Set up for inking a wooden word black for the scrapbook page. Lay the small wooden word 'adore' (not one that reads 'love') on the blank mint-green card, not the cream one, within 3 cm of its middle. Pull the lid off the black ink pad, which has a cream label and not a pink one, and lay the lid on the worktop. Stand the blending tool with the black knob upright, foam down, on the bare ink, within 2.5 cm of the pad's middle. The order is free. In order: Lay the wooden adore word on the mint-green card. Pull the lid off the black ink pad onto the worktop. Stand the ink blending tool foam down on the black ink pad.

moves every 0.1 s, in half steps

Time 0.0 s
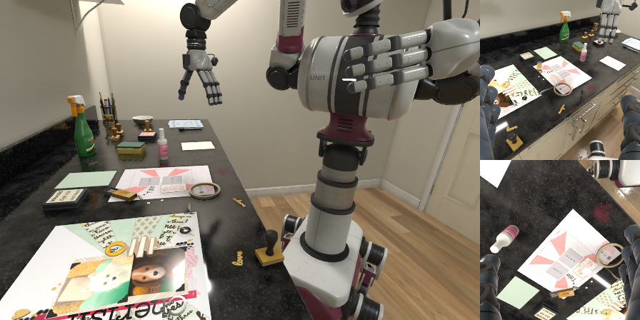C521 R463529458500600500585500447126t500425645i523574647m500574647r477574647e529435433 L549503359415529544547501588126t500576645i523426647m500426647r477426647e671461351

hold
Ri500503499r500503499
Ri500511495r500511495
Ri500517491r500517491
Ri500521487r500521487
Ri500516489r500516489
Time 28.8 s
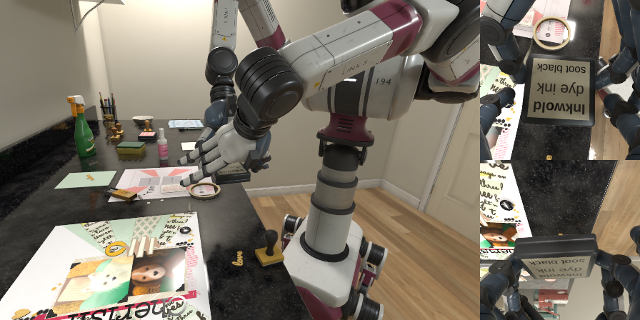C521 R493555374512587451595504531070t500453645i523578645m500541643r477577645e492440449 L495555368479578559594501533090t500554645i523401632m500447647r477401632e578484361

Lt500481502m500513501
Lt500481500m500513500
Lt500481499m500513500
Lt500481499
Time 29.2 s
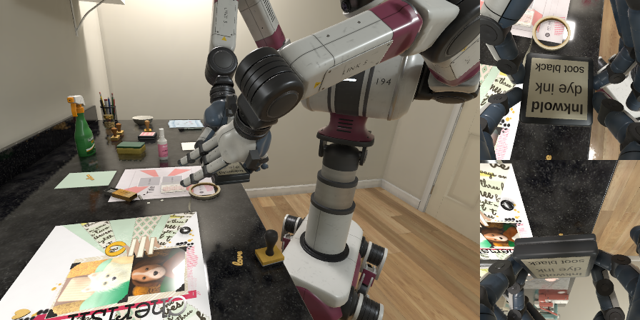C521 R493555374512587451595505531070t500453645i523578645m500540643r477577645e492440449 L495555368479578559594500533071t500542647i523400632m500454648r477400632e578484361

Lt500479498
Rt500518498m500476496 Lt500478497
Lt500478496
Lm500516499
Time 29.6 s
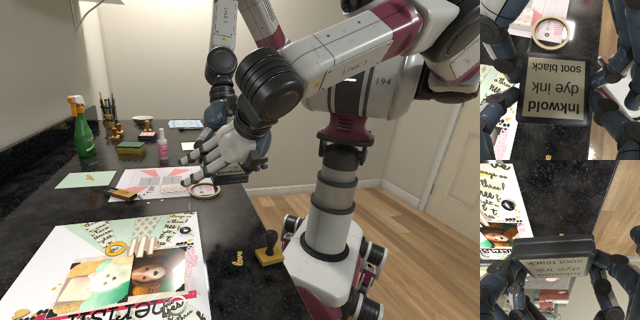C521 R493555374511587451595505531070t500451645i523578645m500538643r477577645e492440449 L495555368479578559594500533070t500538647i523400632m500450648r477400632e578484361

Rt500519498m500479496 Lt500480497
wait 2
Rt500510500m500489499
Rt500501500m500500501
Rt500499500m500501502
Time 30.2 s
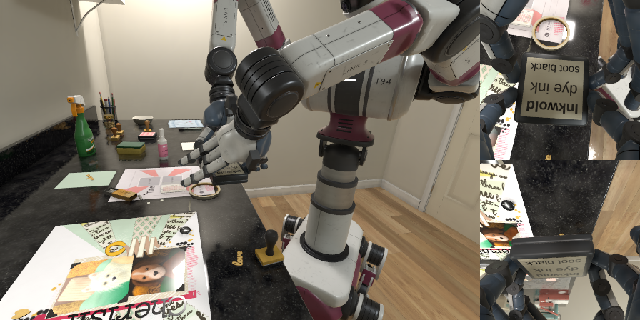C521 R493555374512587451595505531073t500448645i523578645m500539644r477577645e492440449 L495555368479578559594500533070t500537647i523400632m500449647r477400632e578484361

Rt500498500m500503503
R502500501t500498500m500504502
Rt500496501i500507497m500510502r500507497
Rt500494501i500513493m500512501r500516492
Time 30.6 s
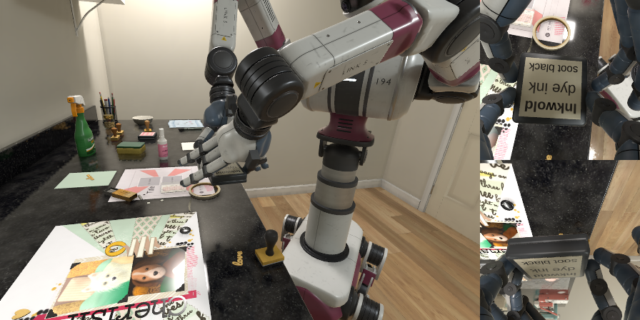C521 R493555374512587451595504531085t500443645i523581643m500546647r477581643e492440449 L495555368479578559594501533070t500535647i523400632m500447647r477400632e578484361

Rt500493501i500514492m500510500r500515492
Rt500494500i500513491m500506499r500513491
Rt500499500i500510493r500511492
Rt500503500i500508494r500509493
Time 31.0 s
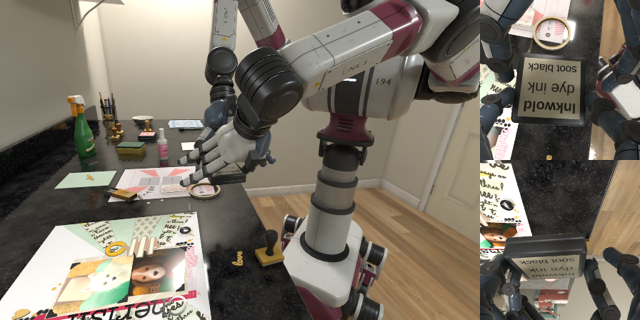C521 R493555374512587451595504531099t500437645i523597634m500554647r477599632e492440449 L495555368479578559594501533070t500535647i523400632m500447647r477400632e578484361

Rt500506500
Rt500506500i500504497
R498500499i500503497r500502498
R496500499r500502498
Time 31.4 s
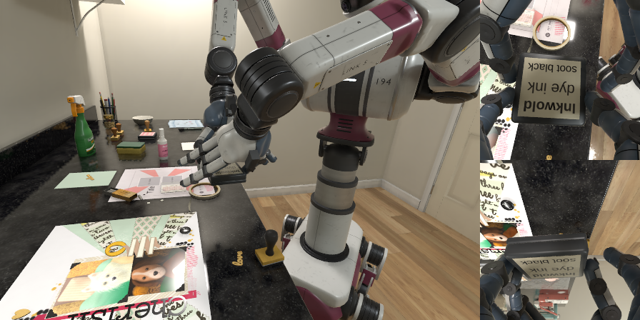C521 R493555374512587451595504531094t500443645i523601630m500554647r477601631e492440449 L495555368479578559594501533070t500535647i523400632m500447647r477400632e578484361

R494500498
R494500498i500501500
R494502498i500500501
R496506499497498495500i500500501
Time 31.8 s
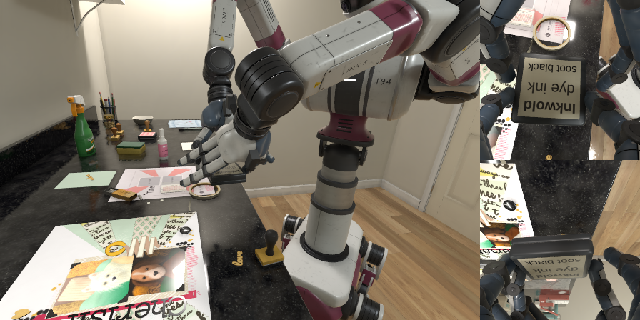C521 R492555374512587451595504531093t500444645i523603629m500554647r477601631e492440448 L495554368479578559594501533070t500535647i523400632m500447647r477400632e578484361

R496508501494496492500
R496508501494498492500
R498504501i500501499
hold
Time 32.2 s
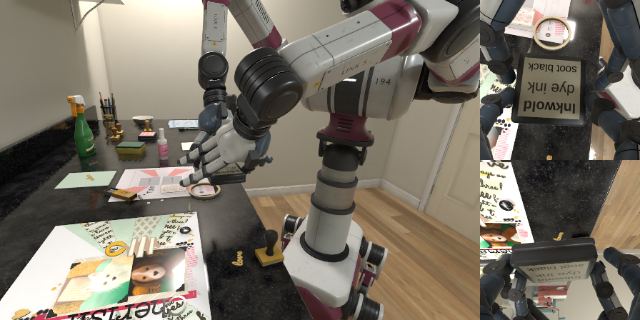C521 R491557374517584449595501532093t500444645i523601630m500554647r477601631e485444451 L495555368479578559594501533070t500535647i523400632m500447647r477400632e578484361

R502500501
hold
Rt500509500i500504496m500490500r500504496
Rt500520501m500487500
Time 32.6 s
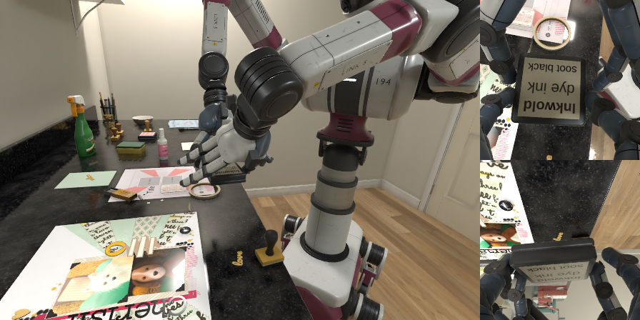C521 R491557374516584449595501532084t500448645i523602630m500549647r477601631e485444451 L495555368479578559594501533070t500535647i523400632m500447647r477400632e578484361

Rt500520501m500487500
Rt500519500i500504496m500490501r500504496
Rt500519499m500491500
Rt500520498m500490500r500504496
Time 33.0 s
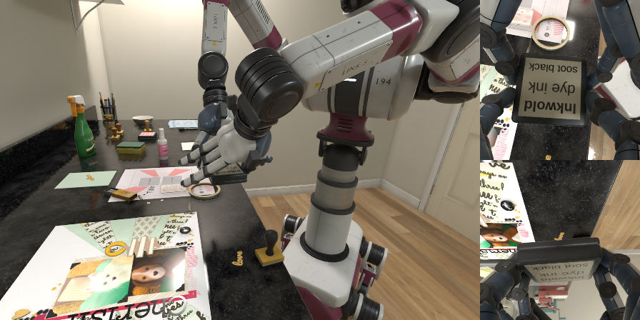C521 R491556374516584449595501532071t500455647i523604628m500544647r477602630e485444451 L495555368479578559594500533070t500535647i523400632m500447647r477400632e578484361

Rt500521498r500504496
Rt500522497
Rt500522497
Rm500487499r500503497
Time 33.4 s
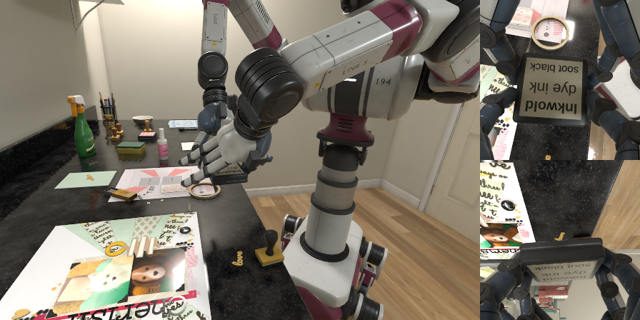C521 R490556374516584449595501532070t500458647i523604628m500546647r477604628e485444451 L496555368480578559595500533070t500536647i523400632m500448647r477400632e578484361

Rt500520497
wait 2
L496492499
L497486497
L497476497
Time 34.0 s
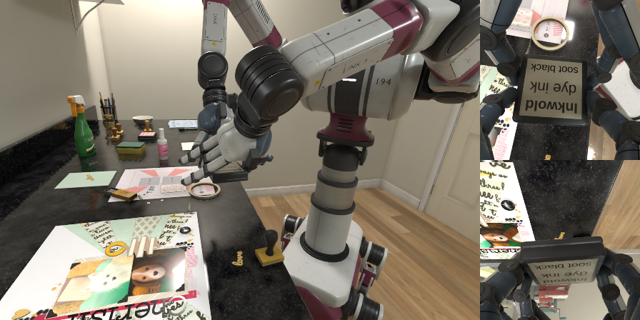C521 R491556374516584449595501532070t500459646i523604628m500547647r477604627e485444451 L496554368480578559595500533070t500536647i523400632m500448647r477400632e578483361

R506502502 L498470491
L504468478
L509470463
L513476448
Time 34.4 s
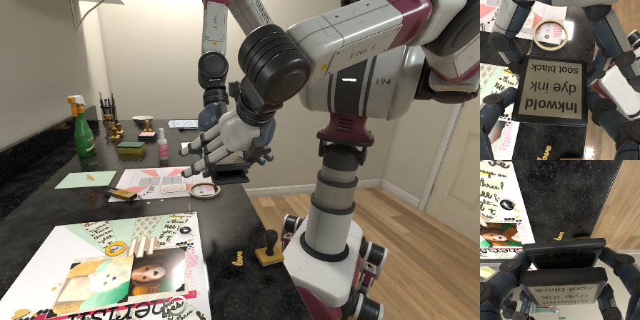C521 R491556374516584449595501532071t500461646i523604628m500549647r477604627e485444451 L497548364479578559595500533070t500536647i523400632m500448647r477400632e579481360

L517482442
L517486451
L513488464
L508494479
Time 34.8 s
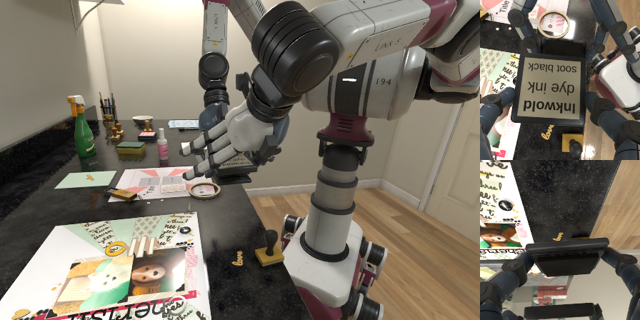C521 R491557374516584449595501532071t500463646i523604628m500551647r477604627e485444451 L499545355479578559594501533070t500535647i523400632m500446647r477400632e580484358

hold
hold
hold
hold
Le506508493
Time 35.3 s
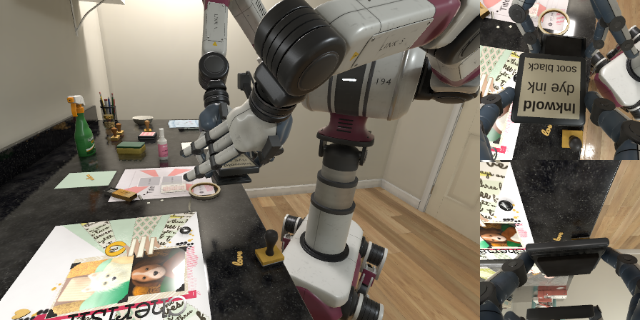C521 R491557374516584449595501532071t500463646i523604628m500551647r477604627e485444451 L500544353479578559594501533070t500534647i523400632m500446647r477400632e581484358

Le508514486
Le514518481
Le516518482
Le514524481
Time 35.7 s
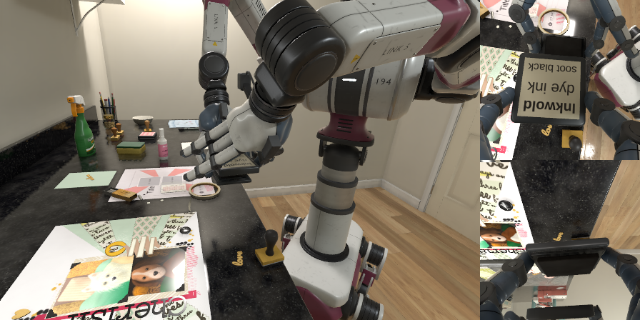C521 R491557374516584449595501532071t500463646i523604628m500551647r477604627e485444451 L500544353479578559594500533070t500534647i523400632m500446647r477400632e583488354

Le511526483
R494502500501502498500 L499502502500498500500
R480502503502508499500 L502504507498494499500e517498484
R463504506502518499500 L503506518499488498500e528486481
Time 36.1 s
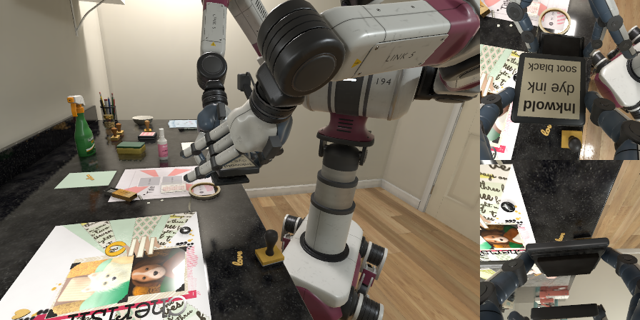C521 R489557374516585449595500530071t500463646i523604628m500551647r477604627e485444451 L500545354478578558594500535070t500534647i523400632m500446647r477400632e586490351

R446506507502528501500 L505510524497482497500
R433508509502534499500 L508512529497478497500
R426508511502538499500 L511514534497474497500
R426508511502540499500 L510516536495472496500
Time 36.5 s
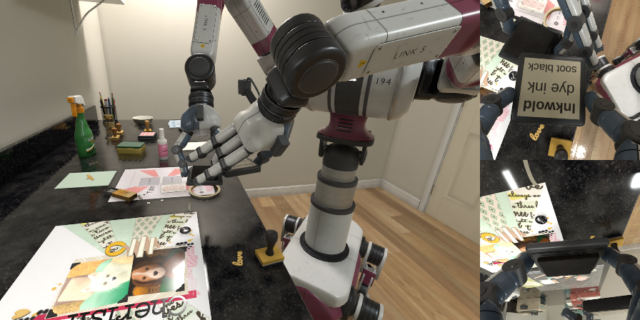C521 R476558376505585448600499508071t500463646i523604627m500551647r477606626e484444451 L501547360471580552587499549070t500534647i523400632m500445647r477400632e594484347

R426506510502540501500t500515497r500502498 L511518539495472494500
R427506508502540499500t500516497r500502498 L509522540495472494500m500525500
R429508508502540499500t500518497 L508522536495472496500
R429506506502540499500 L508526536495472496500
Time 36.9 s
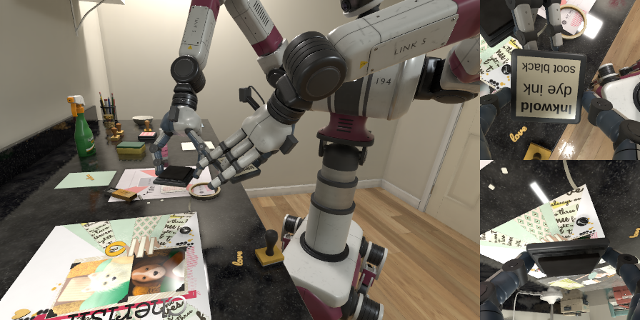C521 R461560378492586450598498480070t500464646i523604627m500552647r477607624e484445449 L503552367464583542575499566070t500531647i523400632m500443646r477400632e598475348

R429506506502540499500t500518496r500501499 L506530535497474497500
R431508509502540499500m500481500 L501534532497476497500
R431508509502540501500 L499536525497478497500
R429508508504540501500e526514447 L498534520497480497500
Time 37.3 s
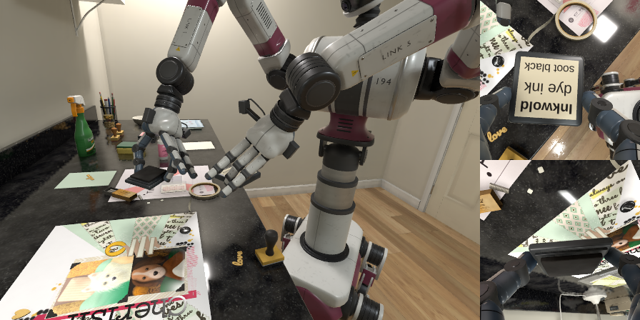C521 R446562379479587456588497453070t500466646i523604627m500554647r477608624e488447441 L503559373459585533562499579070t500531647i523400632m500443646r477400632e596469352

R429506508504540499500e533520437 L497534518497484497500
R429508508502540499500e537528430 L496534513497486497500
R429508508502540501500e537538425 L493536510499490498500
R427508508502538501500e532548428 L491534508499492498500
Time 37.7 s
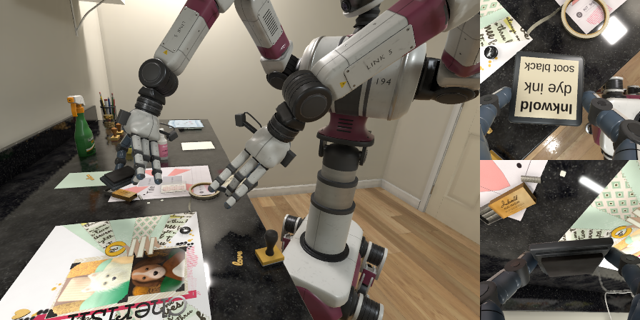C521 R432563381470588464573497432070t500467646i523604627m500555647r477608624e495453427 L503565376458586528554499584070t500531647i523400632m500443646r477400632e591468357

R425508507502538501500e525560430 L493534504498492499500
R423512506502538499500e514570437 L493534504498492499500
R421516506502540499500e503578447 L493534504498494499500
R422526508504538501500 L492534506498494499500e482520505
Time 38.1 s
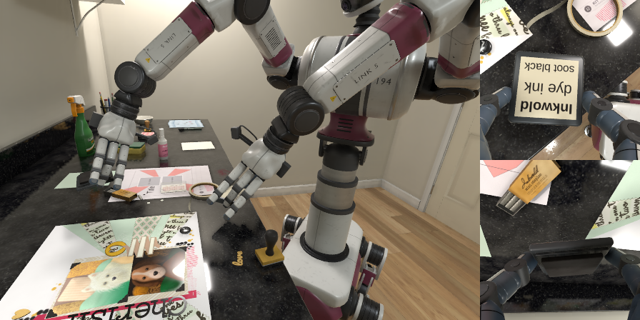C521 R414566383462590477548498413070t500467646i523604627m500555647r477608624e498467414 L501573377457587524549500587070t500531647i523400632m500443646r477400632e586471359

R425534507504534501500 L490532505498492499500
R433540507502528501500 L493532504498492499500
R443548508499520502500 L493532504498494499500
R452552507499516502500 L494530505500496500500
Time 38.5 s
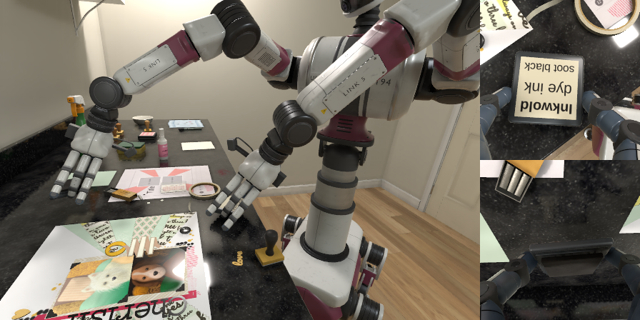C521 R401573385459590487531500405070t500467646i523604627m500555647r477608624e493485409 L499579378456587521545500590070t500531647i523400632m500443646r477400632e582474361

R461552505500512500500 L497524503500498500500
R472546504500508500500 L498518499500498500500
R487534502499504502500 L500516500
R496520501 L502512501
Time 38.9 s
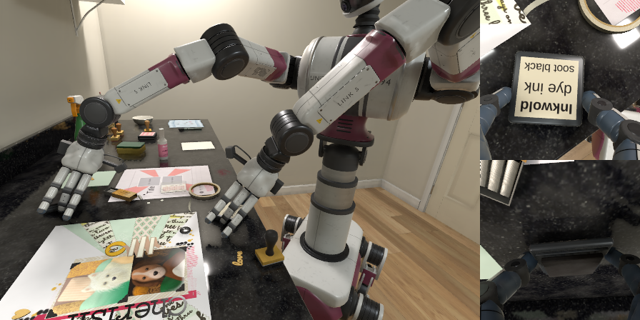C521 R394584386458590490523500403070t500467646i523604627m500555647r477608624e488497410 L498584378456587521543500590070t500531647i523400632m500443646r477400632e580477361

R500510500
hold
hold
Rt500513498m500481501r500497503
Rt500501503i500501499m500489503r500496504
